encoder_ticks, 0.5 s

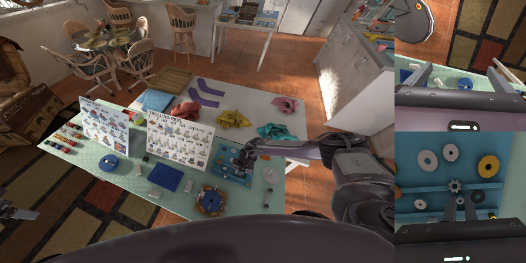R joints 56 46 -107 75 -43 -12 -34, 408 -304 28, 0 -1 -100, -49 -87 0, 15. L joints 55 112 -68 112 -75 8 74, 278 533 356, 0 0 -100, 34 94 0, 110. Torso joints 927. Base. Camera 128 -10 851, 60 -9 -79, -15 -99 0
2683,2573,825,2899,1558,1907,1666,15,2672,3322,1279,3322,1191,2134,2887,110,927,0,0,2048

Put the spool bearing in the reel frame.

2794,2672,827,3156,1435,1841,1698,9,2672,3322,1279,3321,1191,2134,2886,110,927,0,0,2048
